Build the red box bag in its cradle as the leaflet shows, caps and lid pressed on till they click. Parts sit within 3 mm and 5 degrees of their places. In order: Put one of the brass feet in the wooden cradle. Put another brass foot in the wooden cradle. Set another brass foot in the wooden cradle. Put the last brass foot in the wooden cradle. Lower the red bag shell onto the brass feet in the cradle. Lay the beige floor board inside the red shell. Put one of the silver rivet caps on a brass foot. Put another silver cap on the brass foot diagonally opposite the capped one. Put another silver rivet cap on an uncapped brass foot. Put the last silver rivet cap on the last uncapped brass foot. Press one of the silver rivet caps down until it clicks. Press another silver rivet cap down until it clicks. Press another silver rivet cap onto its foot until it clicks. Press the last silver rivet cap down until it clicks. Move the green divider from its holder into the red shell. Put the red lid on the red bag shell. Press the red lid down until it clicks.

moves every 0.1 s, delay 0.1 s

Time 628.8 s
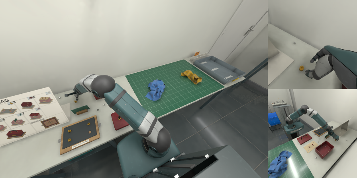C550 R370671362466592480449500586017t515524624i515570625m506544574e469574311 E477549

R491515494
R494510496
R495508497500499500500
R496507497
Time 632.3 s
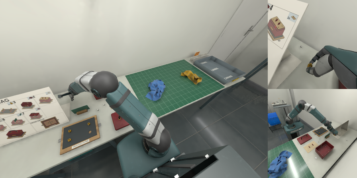C550 R374656349467592479444499583004t515534624i516562625m506544563e474564304 E477549

R536500455500496499500
R536500455499496499500
R536501455499496499500
R536501455500495500500
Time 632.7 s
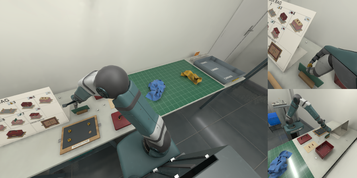C550 R390656332468592477440500580004t515534624i516562625m506544563e485552295 E477549

R535501454500495500500
R535500454499494499500
R535501454499494499500
R536502455500493499500
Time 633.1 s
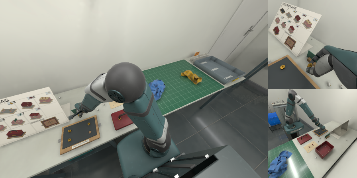C550 R405656314470592474434499575004t515534624i516562625m506544563e496544287 E477549

R535507455500493499500t502510497m500501500
R532513458499493500500
R522520470499495500500
R512524483500497499500
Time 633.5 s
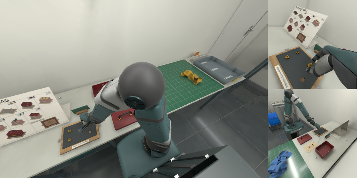C550 R420660297472592472427499569004t516534624i516562625m506545563e505540281 E477549

R504524492
R501521496
R500516498500500500500
R500512500
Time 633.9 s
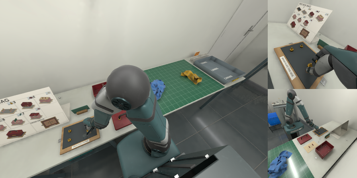C550 R422669294474592471426500567004t516534624i516562625m506545563e498542282 E477549

R500508500
R500505500
R500503500
hold
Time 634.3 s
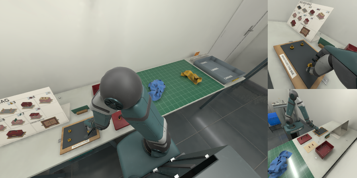C550 R422672294474592471426500567004t516534624i516562625m506545563e494544283 E477549

R500500500
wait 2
R500502500
R500505501
R500505501
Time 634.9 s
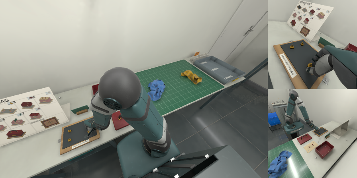C550 R422673294474592471426500567004t516534624i516562625m506545563e493545283 E477549

R501504501
R501502500
R500501500
R500501500
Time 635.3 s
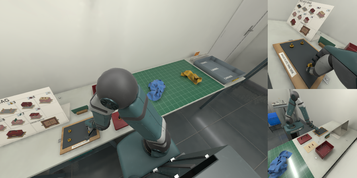C550 R422674294474592471426500567004t516534624i516562625m506545563e491546284 E477549

Rt501507498i500493498
Rt500502499i500498499
Rt500499500i500501500
Rt500497500i501503500
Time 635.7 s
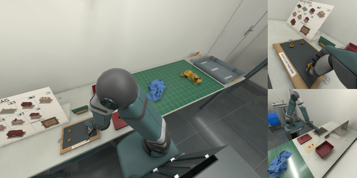C550 R422675294474592471426500567006t516533624i515563625m506545563e491546284 E477549

Rt500495500i500505500
Rt500492500i500505500m500499505
Rt500494500i500502500m500498507
Rt500497500m500499507
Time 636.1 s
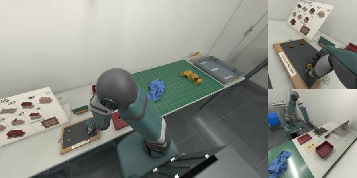C550 R422675294474592471426500567014t516527624i516568625m506544566e491546284 E477549

Ri499500500m500500506
Rm500501503
Rm500500502
Rm500500502
hold
R500498500
